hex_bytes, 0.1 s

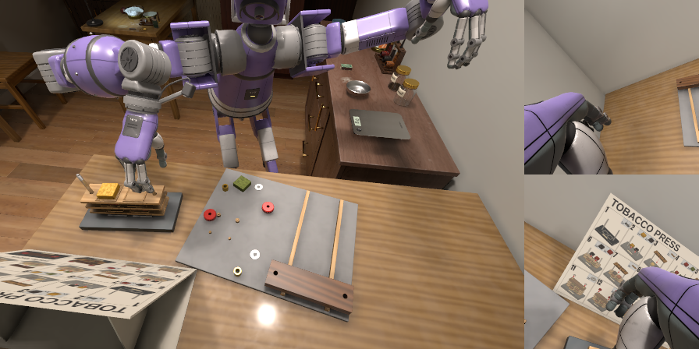R -218 427 352, 0 100 0, -24 0 -97, 57, tips 15 11 125, 24 82 126, 6 83 125, -10 40 66. L 382 223 554, 0 100 0, -30 0 96, 96, tips 15 12 123, 21 -106 124, 4 -106 125, -13 -107 122. Base. Camera 1438, 3 76 64, 100 -4 0

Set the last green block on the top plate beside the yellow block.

8E276986C8027FC87A68F800800800800800800800800800800800800800800800800800800000800800800800800800800800800800800800800800800
